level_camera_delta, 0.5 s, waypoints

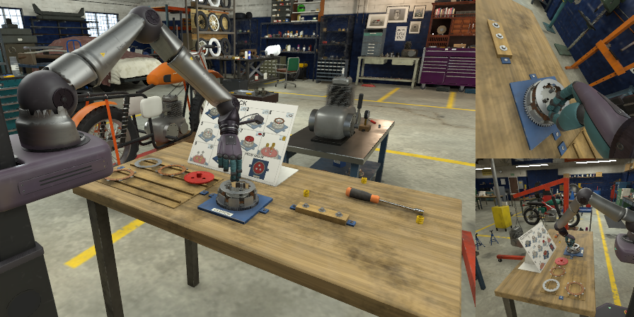R -11 419 977, -2 100 -1, 9 -1 -100, 0, tips 15 40 123, 24 52 125, 7 55 125, -10 43 56, -22 42 51. Base. Camera 489, 0 34 94, 100 0 0

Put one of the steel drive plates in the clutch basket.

R499513499508500502500t503516493i498492497m499492496r500500500l500500500 B500500500
